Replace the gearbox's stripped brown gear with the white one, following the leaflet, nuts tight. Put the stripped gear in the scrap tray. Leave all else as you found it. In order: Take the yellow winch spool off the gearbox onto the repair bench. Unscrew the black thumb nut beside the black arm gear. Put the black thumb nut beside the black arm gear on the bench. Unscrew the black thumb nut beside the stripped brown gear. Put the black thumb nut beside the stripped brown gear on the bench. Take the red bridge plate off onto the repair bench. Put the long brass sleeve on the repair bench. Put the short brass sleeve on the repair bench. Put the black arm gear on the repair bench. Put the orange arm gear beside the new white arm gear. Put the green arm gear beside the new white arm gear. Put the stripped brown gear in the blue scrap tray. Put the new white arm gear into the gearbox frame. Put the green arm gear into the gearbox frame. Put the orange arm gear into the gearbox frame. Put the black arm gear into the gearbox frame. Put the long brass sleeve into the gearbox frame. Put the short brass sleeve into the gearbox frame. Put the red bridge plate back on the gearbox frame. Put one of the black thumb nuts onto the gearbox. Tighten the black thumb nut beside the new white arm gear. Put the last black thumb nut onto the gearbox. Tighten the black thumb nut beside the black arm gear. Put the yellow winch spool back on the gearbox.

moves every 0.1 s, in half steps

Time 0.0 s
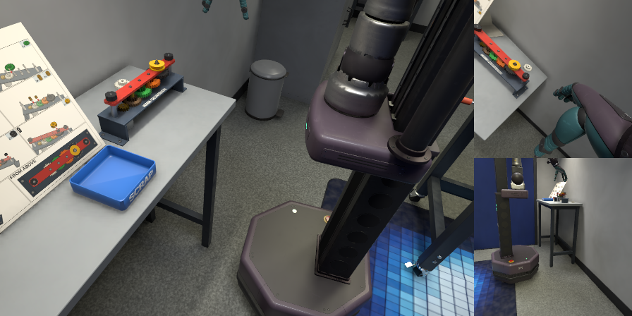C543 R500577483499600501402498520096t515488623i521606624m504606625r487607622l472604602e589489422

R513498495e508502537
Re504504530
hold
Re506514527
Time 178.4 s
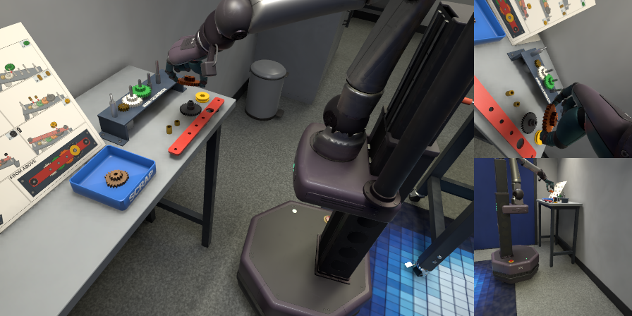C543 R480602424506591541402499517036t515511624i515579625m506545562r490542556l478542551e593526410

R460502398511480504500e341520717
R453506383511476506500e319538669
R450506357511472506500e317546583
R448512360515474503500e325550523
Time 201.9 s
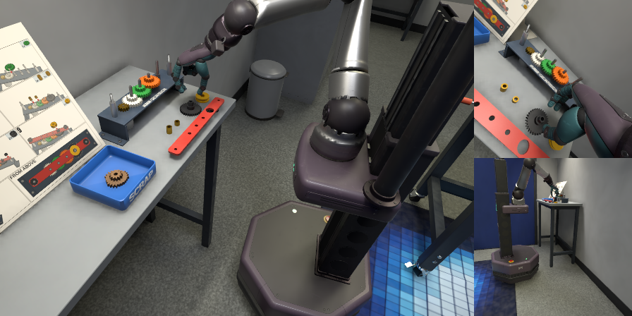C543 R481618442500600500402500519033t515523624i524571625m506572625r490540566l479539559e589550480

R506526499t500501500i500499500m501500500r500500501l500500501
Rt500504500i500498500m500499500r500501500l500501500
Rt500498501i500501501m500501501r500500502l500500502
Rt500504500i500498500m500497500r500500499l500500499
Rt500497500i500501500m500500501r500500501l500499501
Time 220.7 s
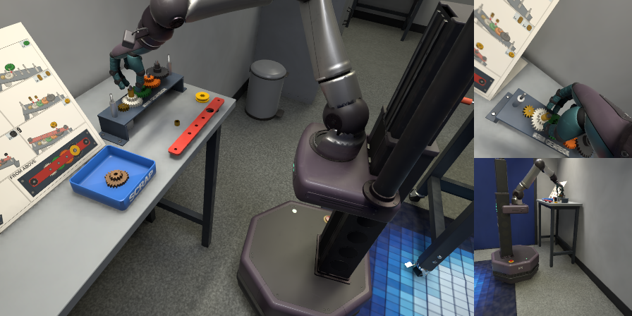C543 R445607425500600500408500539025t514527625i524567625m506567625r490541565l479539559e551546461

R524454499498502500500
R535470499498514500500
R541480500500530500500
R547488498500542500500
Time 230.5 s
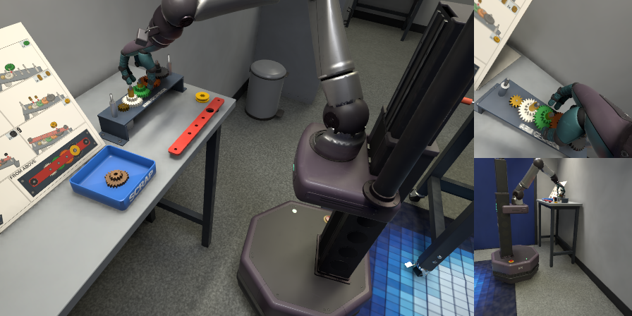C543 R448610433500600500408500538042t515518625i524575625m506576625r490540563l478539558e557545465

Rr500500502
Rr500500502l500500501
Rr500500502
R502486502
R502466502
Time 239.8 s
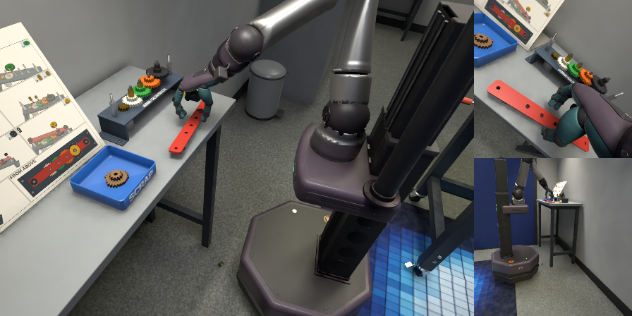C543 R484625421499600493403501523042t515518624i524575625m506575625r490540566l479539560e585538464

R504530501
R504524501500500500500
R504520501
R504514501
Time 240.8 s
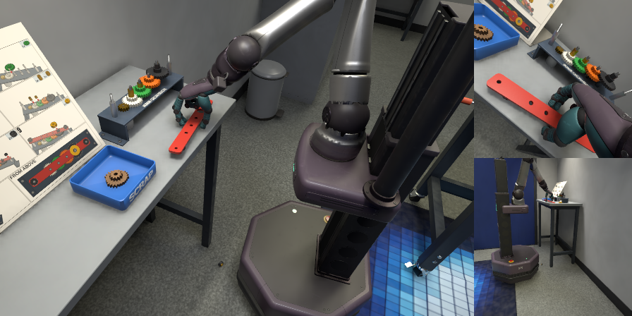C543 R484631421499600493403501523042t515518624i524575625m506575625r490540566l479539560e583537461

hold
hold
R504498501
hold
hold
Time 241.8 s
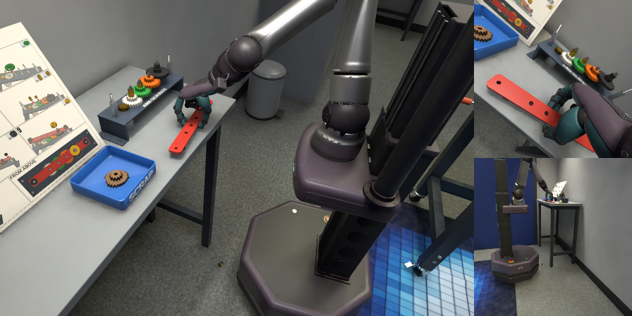C543 R484630421498600494403500524032t515523624i524570625m506570625r490540566l479539560e583536460

Rt500503500i500495500m500495500
Rt500503500i500495500m500495500
Rt500504499i500499499m500498499
Rt501512497i499496498m500495497r500500498l500500498
Rt502520494i499492497m500492496r500500497l501500497
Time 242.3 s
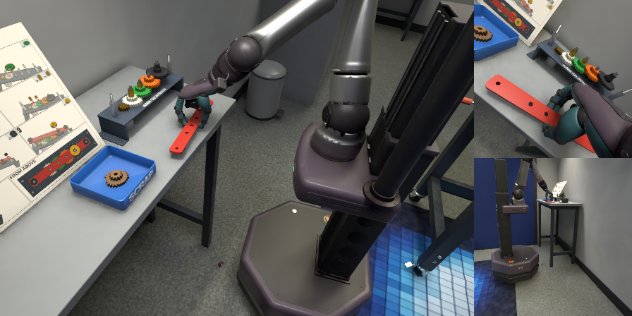C543 R484630421498600494403500524028t515524624i524568625m506568625r490540566l479539559e583536460

Rt502521494i499491497m500491496
R504494501i499490498m499490497r500500497l501501497
R504486501r500500497
R504478501l500500498
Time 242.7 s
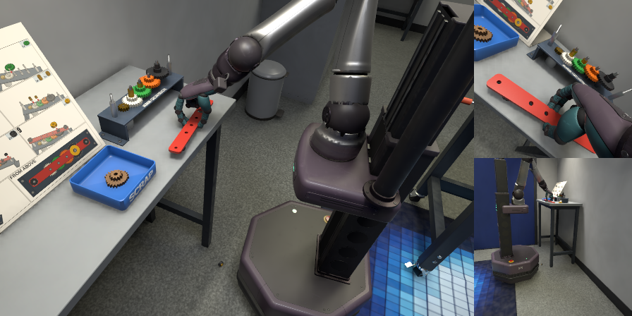C543 R484630421498600494403500524027t516525624i524567625m506567625r490540562l479540555e583536460

R506474501r500500497l500500498
R506472501
R506470501r500501497l500501498
R504474501
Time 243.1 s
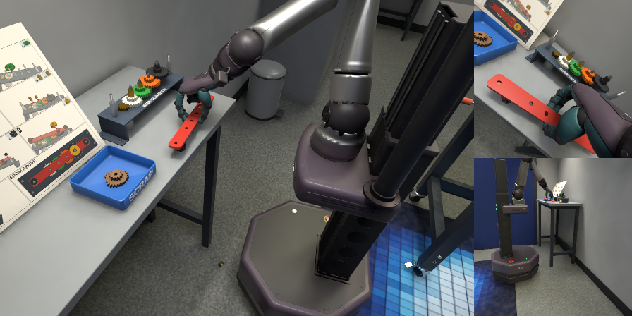C543 R484626421498600494403500524027t516525624i524567625m506567625r490540559l479540553e585537461

hold
Rr500501498l500501498
hold
hold
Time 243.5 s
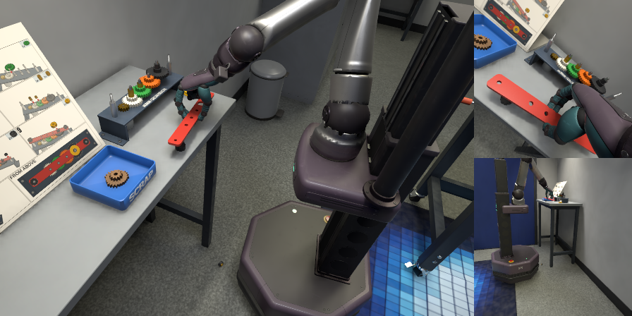C543 R484624421498600494403500524027t516525624i524567625m506567625r490542556l478542551e586537462

Rr499502499
R506494501
R506474501
R504448501
R500418502e496518528
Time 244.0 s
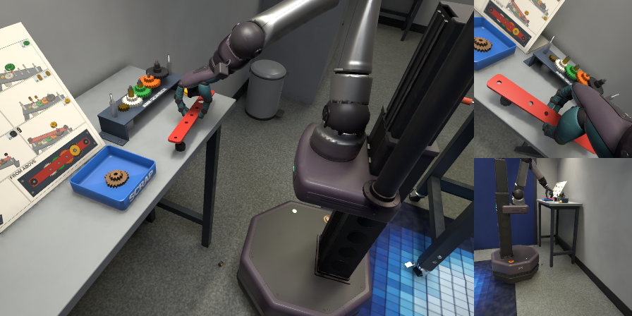C543 R484621421498600494403499524027t516525624i524567625m506567625r490543556l478542551e588538463

R493396504e492518528
R480392510500500500500e475514519
R461402518502502500500e458504505
R436424528504508499500e436494487
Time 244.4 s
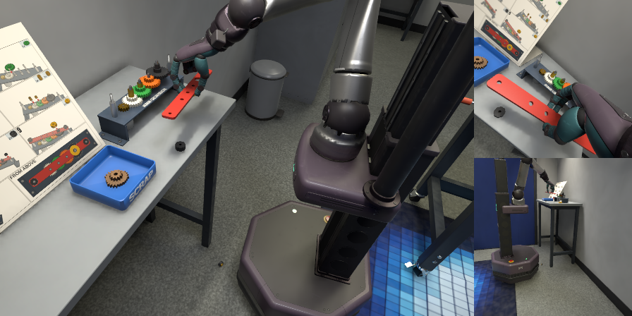C543 R481604423498600494403499524027t516525624i524567625m506567625r490543556l478542551e588540467

R416446536506512499500e415488473
R401470543506516501500e396494473
R393486547508516500500t500520494e383506480
R395498547509516502500e379520491
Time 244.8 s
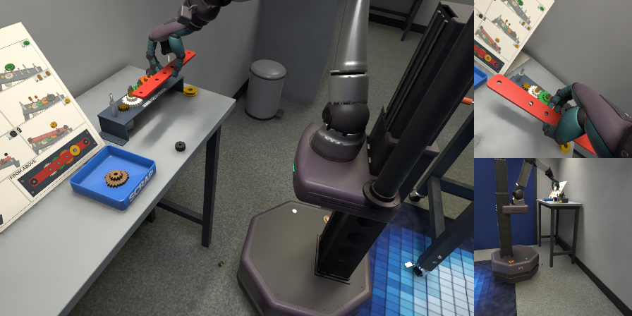C543 R465597429498600497405499532027t515525624i524567625m506567625r490543556l478542551e576538463

R403504543509514502500
R427512534
R454518522
R478516513
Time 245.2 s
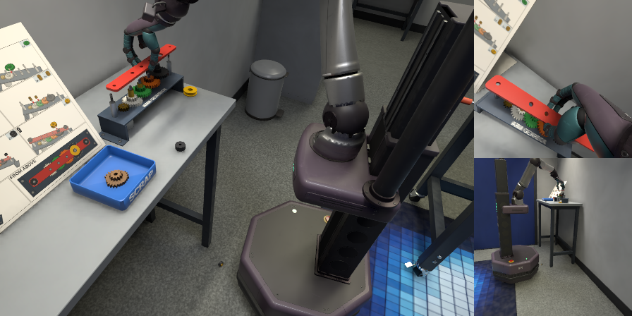C543 R451599435498600501407498537027t514525624i524567625m506567625r490543556l478542551e564541461

hold
Rt502519495m500490496
hold
hold
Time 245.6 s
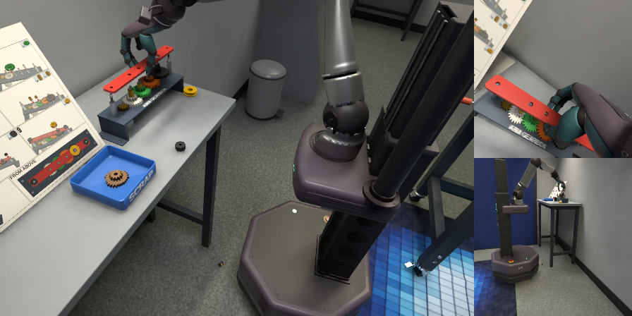C543 R449600436498600501407497537027t514525624i524567625m506567625r490543556l478542551e563541462

hold
hold
R506496501
hold
hold
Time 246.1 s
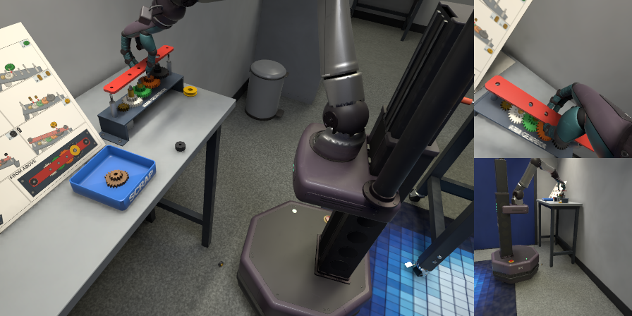C543 R449600436498600501407497537027t514525624i524567625m506567625r490543556l478542551e563541462

R504498501
Rt503520494
hold
hold
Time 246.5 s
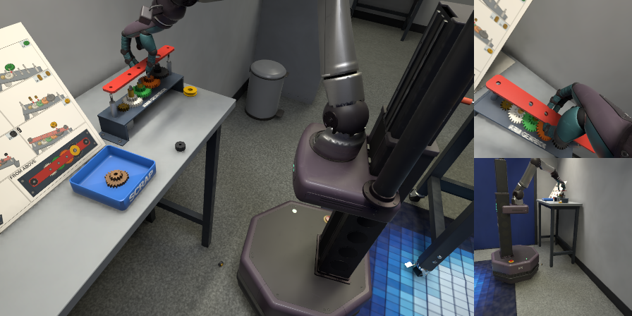C543 R449600436498600501407497537027t515525624i524567625m506567625r490543556l478542551e563541462

R502498502498504500500
R502500500498508498500
R502506500
R502512500
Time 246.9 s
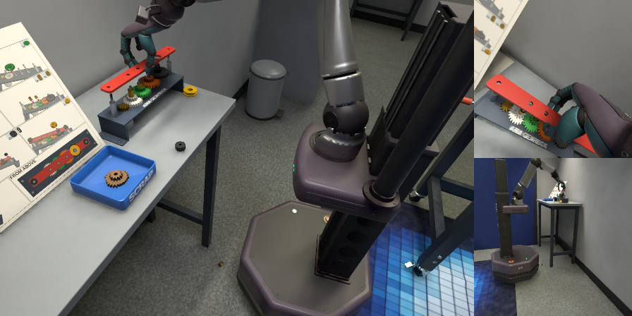C543 R449600436498600500408498540027t515525624i524567625m506567625r490543556l478542551e562541461

R504510501500502500500
R504506501
hold
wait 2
R504498501500498502500
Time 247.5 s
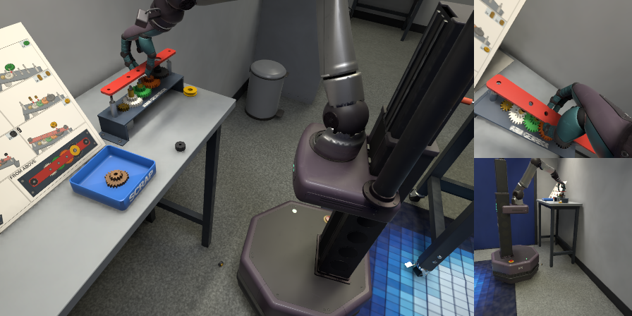C543 R449602436499600501409498541027t515525624i524567625m506567625r490543556l478542551e562541461

R504500501500496502500
R504498501
R504496501500498502500
hold
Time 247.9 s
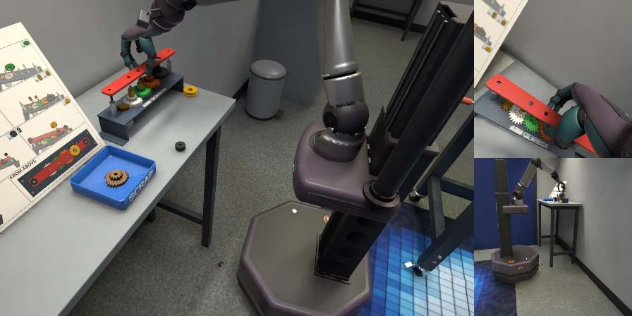C543 R449602436498600501408498539027t515525624i524567625m506567625r490543556l478542551e562541461

hold
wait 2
R504500501
R504502501500498500500
R504506501
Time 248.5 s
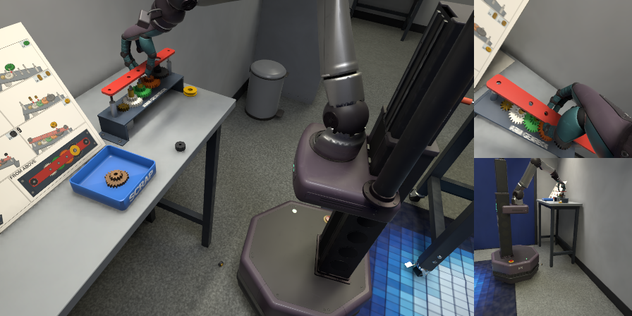C543 R449602436498600501408497539027t515525624i524567625m506567625r490543556l478542551e562541461

R504510501
R504514501
R504514501
R504510501
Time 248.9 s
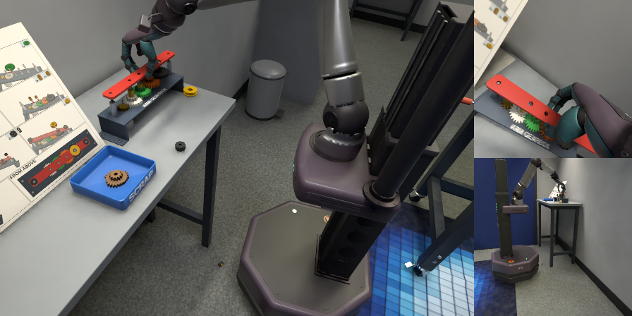C543 R449604436498600501408497538027t515525624i524567625m506567625r490543556l478542551e562541461

hold
hold
R504500501
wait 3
R504500501498500500500
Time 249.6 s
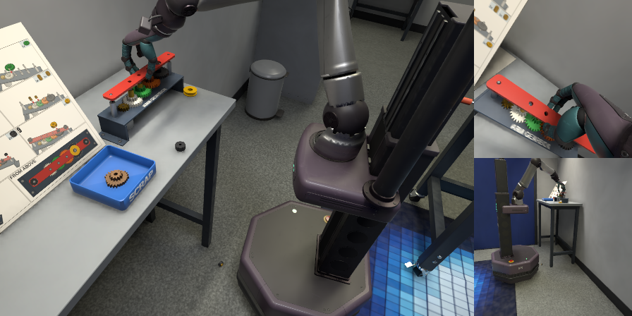C543 R449605436498600501408497538027t515525624i524567625m506567625r490543556l478542551e562541461

R504508501e469522517
R504514501e469522517
R504520501e466522515
R504520501e468520513
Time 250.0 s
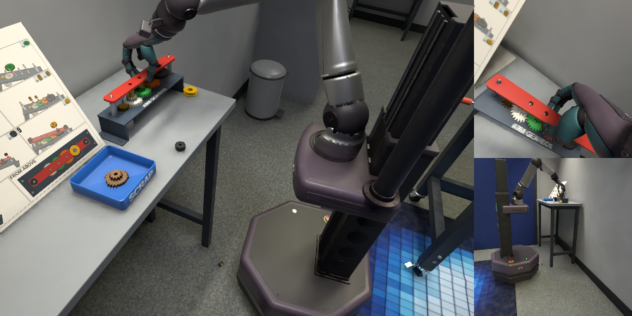C543 R449607436498600501408498538027t515525624i524567625m506567625r490543556l478542551e561542462

R504514499
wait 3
R504500501
Rt501515497i499492498m500493498
Rt500505499i500497499m500498499
Rt500499500i500501500m500501500
Rt500497500i500503500m500503500
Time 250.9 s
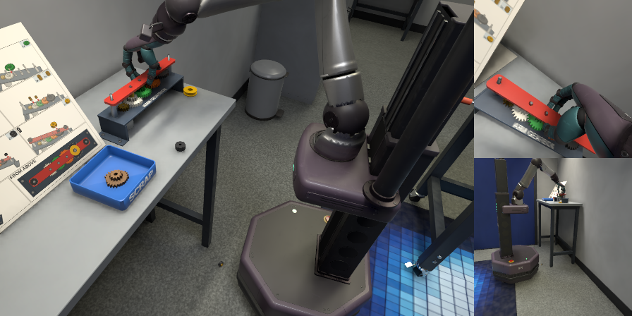C543 R449609436498600501408498538029t515524624i524568625m506568625r490543556l478542551e561542463

Rt500495500i500505500m500505500
Rt500495500i500506500m500507500r500498504l500499504
Rt500497500m500504500r500499503l500499503
Ri500502500r500498507l501498506
